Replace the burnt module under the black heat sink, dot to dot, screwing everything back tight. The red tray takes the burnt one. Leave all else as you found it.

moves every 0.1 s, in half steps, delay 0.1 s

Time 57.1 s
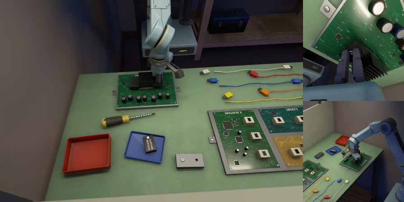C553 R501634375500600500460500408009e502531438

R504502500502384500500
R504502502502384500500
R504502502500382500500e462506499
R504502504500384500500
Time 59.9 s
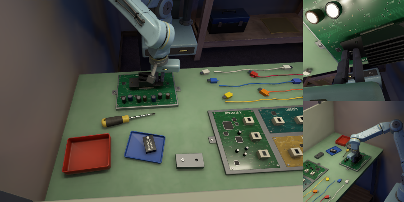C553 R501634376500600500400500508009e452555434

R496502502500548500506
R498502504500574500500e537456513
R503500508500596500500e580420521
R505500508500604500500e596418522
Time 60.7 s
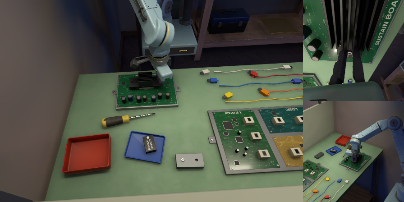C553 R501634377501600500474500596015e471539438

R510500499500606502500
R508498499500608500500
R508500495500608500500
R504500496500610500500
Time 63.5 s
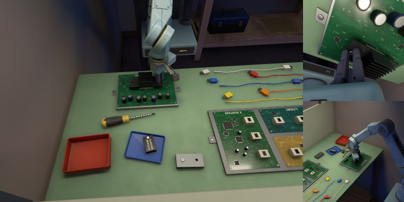C553 R501634375500600500440500420009e509531438

R504500500500388500500e460502500
R504500500500386500500
R504500502500386500500
R504500502500384500500
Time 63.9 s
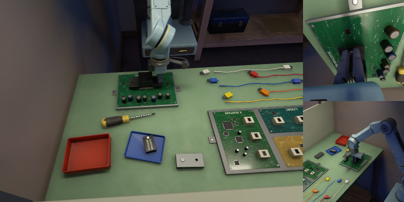C553 R502634374500600500522500402009e501532438

R504500504500388500500
R502500504500388500500
R502500504500388500500
R500500504500386500500e462506499
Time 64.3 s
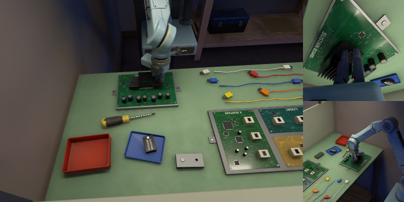C553 R503634375500600500588500452009e494532438

R500500504500384500500
R500500504500384500500
R498500504500388500500
R498500504500386500500
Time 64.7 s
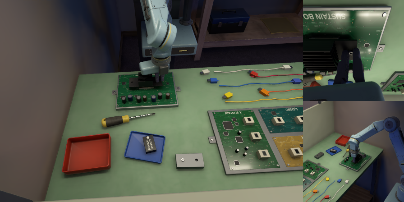C553 R503634376500600501593500536009e486533438

R498500502500388500500e460514500
R496500502500390500500
R496500500500392498500
R496500500500392498500
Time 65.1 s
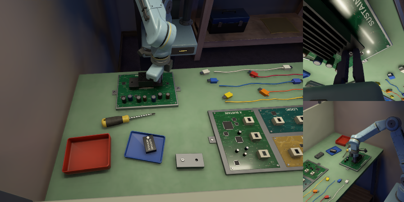C553 R502634377500600500535500594009e479536438

R496500500500392500500
R496500498500392500500
R498500498502396500500e463520495
R498500498502394500500
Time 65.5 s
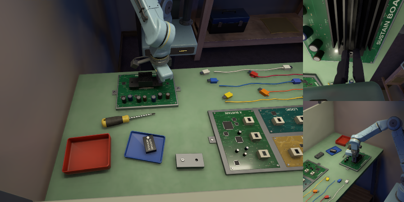C553 R501634377500600500457500590009e472539438

R498502498502392498500e439544489
R500502498502390498500e412572482
R500502498502408498500e426568482
R500502498500434498500e459544490
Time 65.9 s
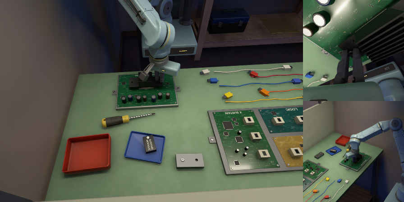C553 R501634376500600500405500532009e459548436

R500502500500462498500
R500502500500486500500
hold
hold
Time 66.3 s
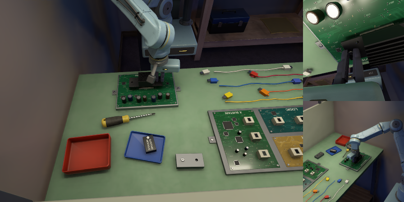C553 R501634376500600500400500508009e454553435

R498500502500522500510
R496500504500548500506
R499500506500576500500e537458511
R503500506500598500500e578428517
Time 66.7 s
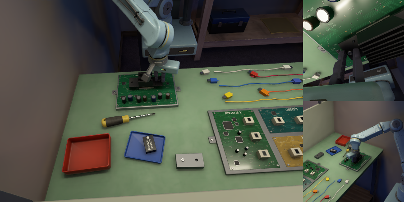C553 R500634376500600500405500532015e454552435

R505498506500606500500e584432517
R504498504500604500500
R504498502500606500500
R506498501498606500500
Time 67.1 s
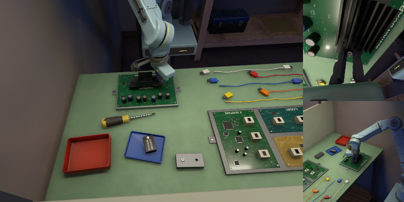C553 R501634377500600501457499590015e469540438

R506500501498604500500
R506500499500608500500
R508500497500612500500e534488499
R508498497500608502500e532490499
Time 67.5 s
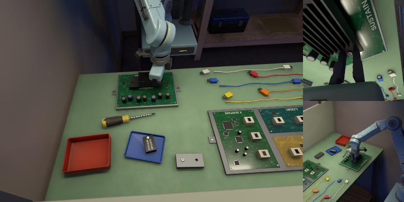C553 R503634377501600500535500593015e477536439

R506500497500610500500
R505500493500610500500
R503500492500610500500
R501500492500614500500
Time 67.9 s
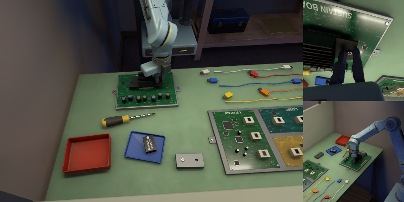C553 R504634376500600500593500536015e484534439

R499500494500614500500
R499500494500616500500
R497500494500616500500
R495500494500616500500e526498496
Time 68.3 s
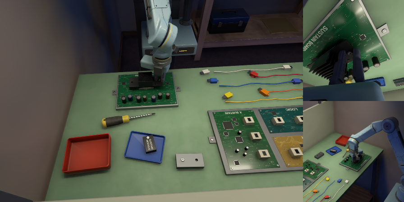C553 R504634375500600500588500453015e493532438

R493500495500614500500
R493500495500616500500
R494500497500616500500
R492500501500614500500
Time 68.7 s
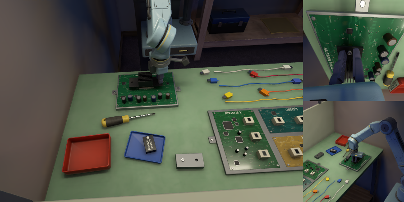C553 R502634374500600500520500402015e499532438

R492500503500618500500
R494500503500614500500
R494502505500612498500
R495502507500614498500e524500502
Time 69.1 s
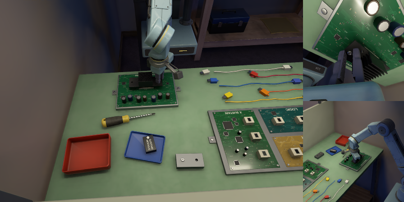C553 R501634374500600500438500422015e507532438

R497500506500608500500
R500498504500582500500
R504500504500546500485
R504500502500500500500
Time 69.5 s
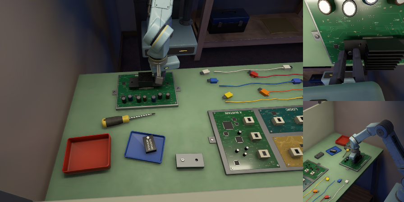C553 R500634375500600500402500481015e513532438

R502500500500456500500
R502500498500416500500
R504500498500394500500
R504500498500386500500e460500500
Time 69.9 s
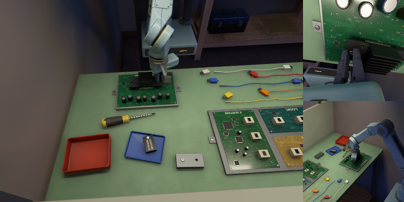C553 R501634375500600500418500443009e511531438

R504500498500386500500
R504500500500382500500
R504500500500384500500
R504500502500386500500
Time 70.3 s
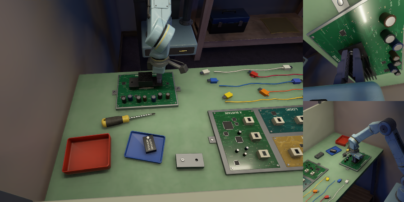C553 R502634374500600500491500400009e503531438

R504500502500386500500
R504500502500386500500e464504499
R504500504500384502500
R502500504500386502500
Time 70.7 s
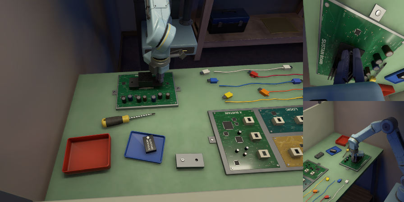C553 R503634375500600500570500429009e496532438

R502500504500384500500
R500500504500384500500
R500500504500384500500e460508500
R498500504500386500500
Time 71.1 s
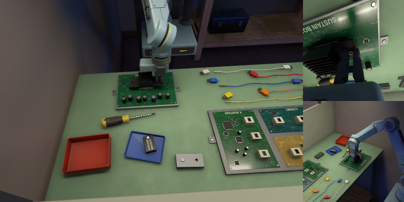C553 R503634376500600500600500508009e489533439

R498500504500388500500
R498500504500392500500
R496500502500390500500
R496500502500390500500e462516499
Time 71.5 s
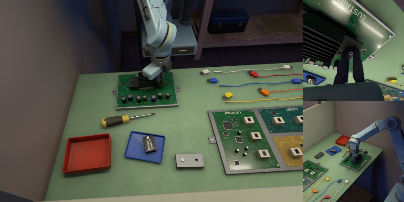C553 R503634376500600500560500580009e481535439

R496500500500392500500
R496500500500394500500
R496500500500392500500
R496500498502396498500
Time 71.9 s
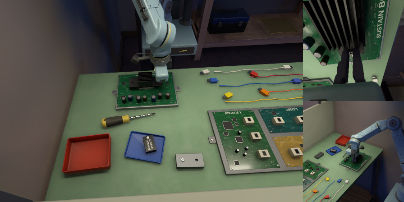C553 R502634377500600500482500598009e474538438

R498502498502396498500e461524493
R498502498500394500500e439542489
R498502498502392500500e414570481
R498502496502402498500e422572481
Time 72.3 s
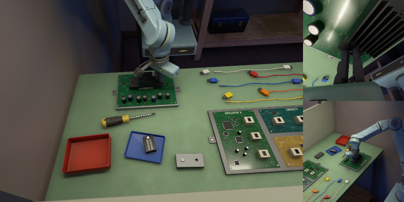C553 R501634376500600500417500556009e464544437

R500502498500424498500e455548488
R500502498500452500500
R500502500502478500500
R500502500
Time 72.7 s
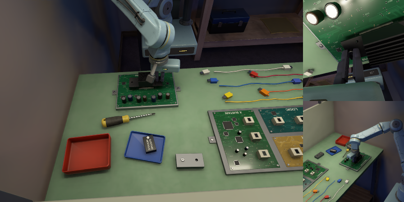C553 R501634376500600500400500509009e454553435

hold
hold
R498502502500522500510
R496500504500548500506
R499500506500576500500e539456513
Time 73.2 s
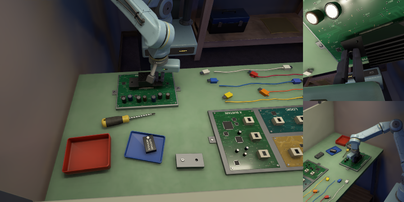C553 R501634376500600501401500514013e454553435

R503500506500598500500e580426519
R507496505498606500500e584432517
R504496504498606500500
R502500502500606500500
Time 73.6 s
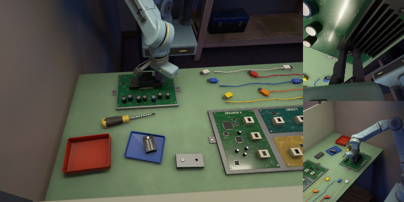C553 R501634377500600501432500573015e467542438

R506500501500606500500
R508498501500604502500
R506500501500606502500
R508500497500610500500
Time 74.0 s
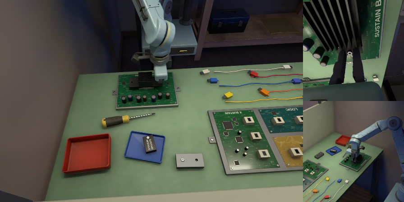C553 R502634378500600501505499600015e475537439

R506500495500608500500
R506500495500608500500e530492499
R506500495500610500500
R503500494500612502500
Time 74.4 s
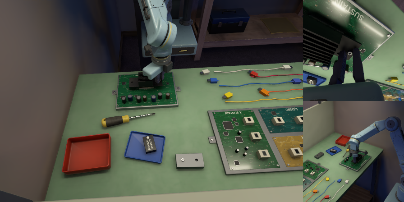C553 R503634377501600501577499564015e483534439

R501500492500612502500
R499500492500612500500
R497498494500616500500e528494498
R497500494500616500500
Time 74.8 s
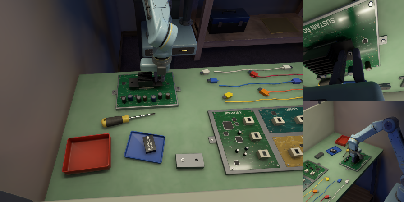C553 R504634375500600501599500484015e491533438

R495500494500614500500
R495500494500612500500
R494500497500614500500
R494500497500618500500
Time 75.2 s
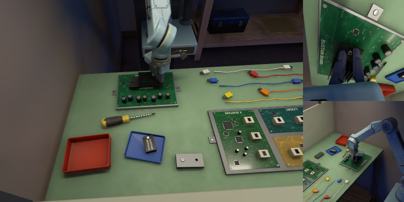C553 R503634374500600500552500415015e497532438

R494500499500614500500e526500500
R492500501500614500500
R492500505500614500500
R494502505500612500500
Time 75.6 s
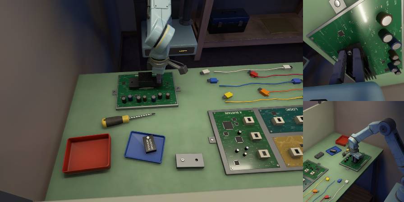C553 R501634374500600500467500406015e504532438

R494502505500616500500
R497500506500606500500
R501500506500586500500
R504500504500550500485
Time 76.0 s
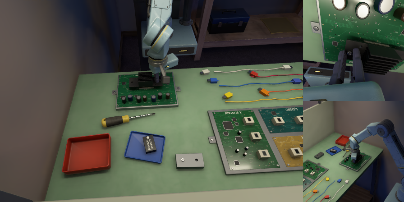C553 R500634375500600500408500462015e512532438

R504500500500500500500e494498501
R502500500500454500500
R502500498500416500500
R504500498500394500500
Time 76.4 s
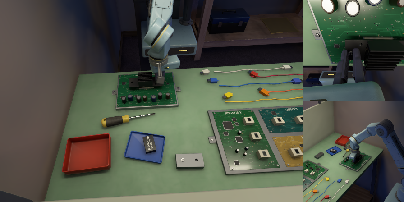C553 R501634375500600500406500467010e512531438

R504500498500386500500
R504500498500384500500
R504500500500384500500
R504500500500384500500e462502499
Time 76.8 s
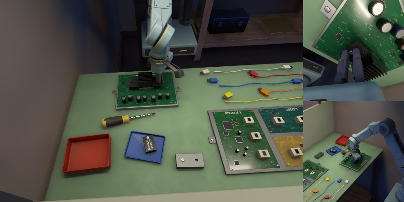C553 R501634374500600500460500408009e505531438

R504500502500386500500
R504500502500384500500
R504500502500384500500
R502500504500384500500
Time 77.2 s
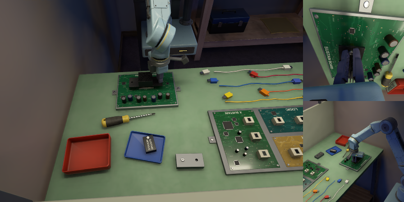C553 R502634375500600500545500410009e498532438

R502500504500384502500e464506501
R502500504500384500500
R500500504500384500500
R500500504500386500500
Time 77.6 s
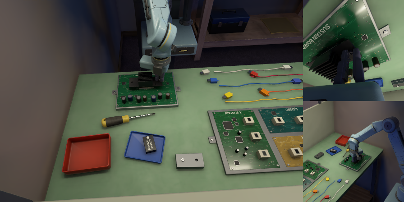C553 R503634375500600501597500477009e490533438

R498500504500390500500
R498500504500388500500
R498500502500392500500e462512499
R498500502500392500500
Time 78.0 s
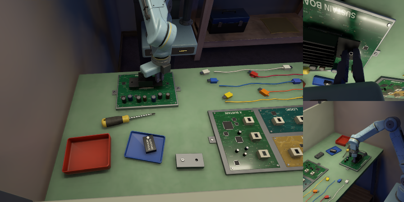C553 R503634376500600501581500559009e483534439

R496500502500388498500
R496500500500392498500
R496500500500392500500
R496500498500396500500
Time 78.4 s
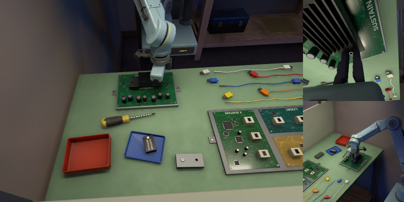C553 R502634377500600500511500599009e475537439

R496498498500394500500e463520495
R498498498500396500500
R498500498502394500500e443540489
R498502498502392500500e414570481
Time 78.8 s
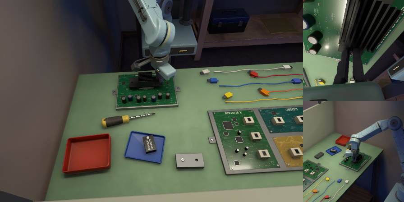C553 R501633376500600500437500578009e468541438

R498500496502402498500e420574483
R500498498500426498500
R500498498500452500500e488516495
R500500500500478500500
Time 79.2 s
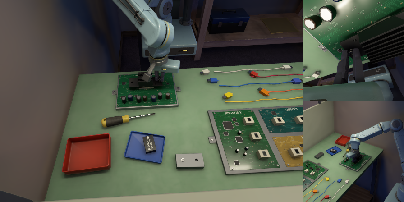C553 R501633376501600500402501518009e454553435

R500502500
hold
hold
R500504500
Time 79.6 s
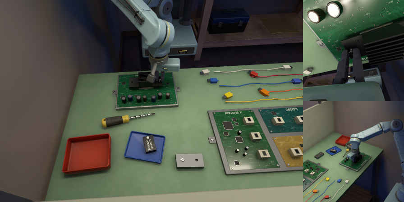C553 R501633376501600500400501508009e453554435

R500506500
hold
R500502500500500502510
R500502500500500502506
